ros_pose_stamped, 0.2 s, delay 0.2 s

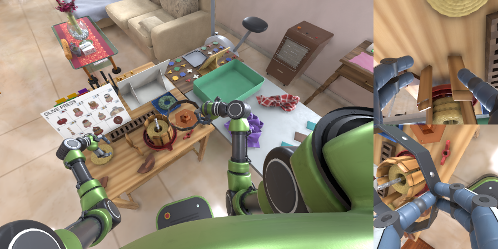R 488 -203 1103, 30 23 -92, -60 -71 -37, 0, tips 0 -7 145, 12 7 146, -12 7 146. L 559 328 914, 2 -33 -95, 100 -6 4, 56, tips 0 37 145, 12 -36 146, -12 -36 146. Base. Camera 99 -19 1757, 49 -14 -86, -28 -96 0
right_pose: {position: {x: 0.4876, y: -0.2028, z: 1.1026}, orientation: {x: -0.919, y: 0.344, z: -0.102, w: 0.165}}
right_gripper: {position: 0.0000}
right_thumb: {thumb_x: 0.0000, thumb_y: -0.0073, thumb_z: 0.1450}
right_index: {index_x: 0.0115, index_y: 0.0069, index_z: 0.1457}
right_middle: {middle_x: -0.0115, middle_y: 0.0072, middle_z: 0.1459}
left_pose: {position: {x: 0.5585, y: 0.3277, z: 0.9135}, orientation: {x: 0.721, y: 0.673, z: -0.107, w: 0.126}}
left_gripper: {position: 0.0559}
left_thumb: {thumb_x: 0.0000, thumb_y: 0.0371, thumb_z: 0.1448}
left_index: {index_x: 0.0115, index_y: -0.0360, index_z: 0.1462}
left_middle: {middle_x: -0.0115, middle_y: -0.0360, middle_z: 0.1462}
base: {forward: 0.0000, left: 0.0000, turn_left: 0.000}

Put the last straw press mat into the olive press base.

right_pose: {position: {x: 0.4875, y: -0.2027, z: 1.1037}, orientation: {x: -0.918, y: 0.344, z: -0.104, w: 0.170}}
right_thumb: {thumb_x: 0.0000, thumb_y: 0.0159, thumb_z: 0.1311}
right_index: {index_x: 0.0115, index_y: -0.0101, index_z: 0.1367}
right_middle: {middle_x: -0.0115, middle_y: -0.0100, middle_z: 0.1373}
left_pose: {position: {x: 0.5503, y: 0.4044, z: 0.8394}, orientation: {x: 0.618, y: 0.770, z: -0.088, w: 0.131}}
left_gripper: {position: 0.0565}
left_thumb: {thumb_x: 0.0000, thumb_y: 0.0373, thumb_z: 0.1449}
left_index: {index_x: 0.0115, index_y: -0.0363, index_z: 0.1463}
left_middle: {middle_x: -0.0115, middle_y: -0.0357, middle_z: 0.1462}
base: {forward: 0.0000, left: -0.0001, turn_left: 0.000}
